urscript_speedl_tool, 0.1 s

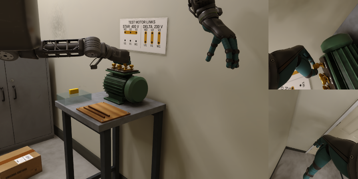R 288 94 733, 2 100 4, 41 3 -91, 96, tips 15 -12 123, 21 106 124, 4 106 125, -13 107 122. L -43 167 1135, 20 40 89, -98 2 21, 8, tips 15 -30 124, 16 -60 126, 6 -45 62, -10 -43 56. Base. Camera 370, 1 26 97, 100 -2 0

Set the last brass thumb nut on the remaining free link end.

speedl(in_tool([0.000, 0.000, 0.000, 0.00, 0.00, 0.00]), a=5) # right
rq_move(0) # right
set_thumb([0.000, 0.000, 0.000]) # right
set_index([0.000, 0.000, 0.000]) # right
set_middle([0.000, 0.000, 0.000]) # right
set_ring([0.000, 0.000, 0.000]) # right
speedl(in_tool([0.003, -0.006, 0.008, 0.00, 0.00, 0.00]), a=5) # left
rq_move(255) # left
set_thumb([0.000, 0.000, 0.000]) # left
set_index([0.000, 0.000, 0.000]) # left
set_middle([0.000, 0.000, 0.000]) # left
set_ring([0.000, 0.000, 0.000]) # left
set_base([0.000, 0.000, 0.00])
